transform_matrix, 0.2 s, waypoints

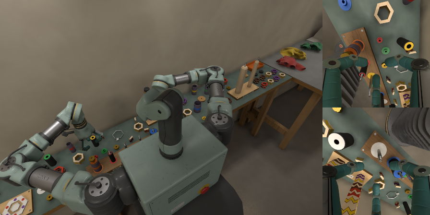R 410 -190 152, 0 0 -100, -16 99 0, 60, tips 0 -37 139, 34 19 140, -33 19 140. L 465 220 150, -1 0 -100, 97 23 -1, 40, tips 0 28 133, 24 -14 133, -24 -14 133. Base. Camera -230 152 924, 64 -33 -69, -52 -85 -7
right matrix: -0.987 -0.159 0.001 0.410 -0.159 0.987 0.001 -0.190 -0.001 0.001 -1.000 0.152; gripper: 0.060; thumb: 0.000 -0.037 0.139; index: 0.034 0.019 0.140; middle: -0.033 0.019 0.140
left matrix: -0.226 0.974 -0.007 0.465 0.974 0.226 -0.002 0.220 -0.001 -0.008 -1.000 0.150; gripper: 0.040; thumb: 0.000 0.028 0.133; index: 0.024 -0.014 0.133; middle: -0.024 -0.014 0.133
base: 0.000 0.000 0.000

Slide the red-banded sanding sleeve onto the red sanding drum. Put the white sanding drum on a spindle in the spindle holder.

right matrix: -0.987 -0.159 0.001 0.425 -0.159 0.987 -0.003 -0.255 0.000 -0.003 -1.000 0.140; thumb: 0.000 -0.038 0.140
left matrix: -0.501 0.866 -0.003 0.517 0.866 0.501 0.003 0.266 0.004 -0.001 -1.000 0.136; middle: -0.024 -0.014 0.132
